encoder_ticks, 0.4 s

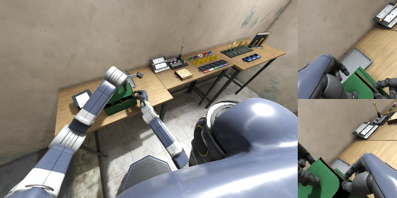R joints 26 -9 -37 106 -38 -27 112, 540 -127 108, 79 53 -32, 56 -83 0, 0, tips 14 38 125, 16 56 126, 6 45 65, -10 42 57, -22 41 52. L joints -6 58 -52 80 12 -84 46, 572 -90 175, 16 -3 -99, -97 20 -16, 28, tips 15 -15 125, 15 -72 125, 6 -44 75, -10 -40 66, -22 -39 60. Torso joints 591. Base. Camera 100 -33 624, 55 -26 -80, -43 -90 0
2342,1945,1625,3249,1611,1739,3323,0,14,38,125,16,56,126,6,45,65,-10,42,57,-22,41,52,1981,2707,1462,2957,2181,1092,2574,28,15,-15,125,15,-72,125,6,-44,75,-10,-40,66,-22,-39,60,591,0,0,2048

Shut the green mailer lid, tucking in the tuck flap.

2341,1945,1628,3249,1620,1738,3315,1,18,55,119,18,39,120,6,45,64,-10,43,56,-22,42,51,1983,2706,1461,2953,2179,1098,2574,9,13,-26,124,14,-73,126,6,-44,74,-10,-40,66,-21,-39,59,591,0,0,2048
